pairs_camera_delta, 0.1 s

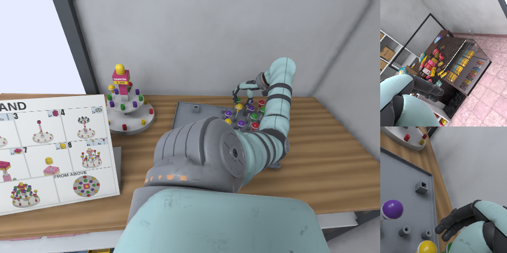R 211 -102 781, -9 71 69, -74 -51 43, 33, tips 12 16 105, 20 62 106, 5 62 106. L -413 288 -194, -9 72 69, 99 13 0, 81, tips 13 10 103, 18 -89 104, 3 -90 105. Base. Head -85 44. Camera 563, 9 -72 -69

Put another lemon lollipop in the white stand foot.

R: position x=+1 y=+8 z=+6 grip=+1 thumb thumb_x=+0 thumb_y=+0 thumb_z=+0 middle middle_x=+0 middle_y=+0 middle_z=+0 | L: position x=+0 y=+0 z=+0 | base forward=+0 left=+0 turn_left=+0.0
